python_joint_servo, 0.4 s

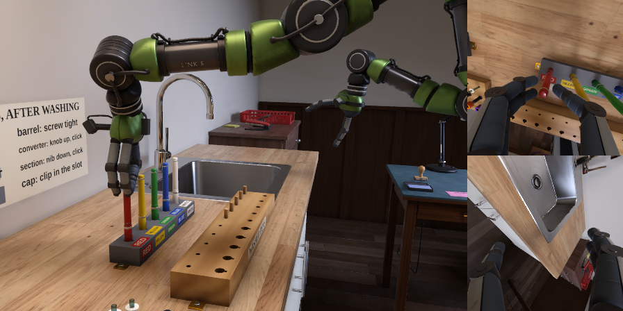R joints 20 -22 137 0 -109 2, 393 -337 202, 67 -27 -70, 64 -26 72, 126, tips 0 -75 146, 12 74 147, -12 74 147. L joints 16 50 34 31 -88 82, 713 368 146, -2 15 -99, 17 -97 -15, 23, tips 0 20 146, 12 -19 146, -12 -19 147. Torso joints 830. Base. Camera 306 1034 365, 27 -94 -20, -96 -28 2
right.servo_j([0.355, -0.388, 2.387, 0.002, -1.895, 0.032])
right.gripper.move(0.126)
right.move_thumb(0.000, -0.075, 0.146)
right.move_index(0.012, 0.074, 0.147)
right.move_middle(-0.012, 0.074, 0.147)
left.servo_j([0.282, 0.875, 0.597, 0.541, -1.538, 1.426])
left.gripper.move(0.023)
left.move_thumb(0.000, 0.020, 0.146)
left.move_index(0.012, -0.019, 0.146)
left.move_middle(-0.012, -0.019, 0.147)
torso.move(0.830)
base.move(0.000, 0.000, 0.000)

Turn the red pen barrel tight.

right.servo_j([0.353, -0.387, 2.387, 0.001, -1.895, 0.034])
left.servo_j([0.233, 0.829, 0.690, 0.228, -1.151, 2.559])
left.move_thumb(0.000, 0.021, 0.146)
left.move_index(0.012, -0.020, 0.147)
left.move_middle(-0.012, -0.019, 0.146)
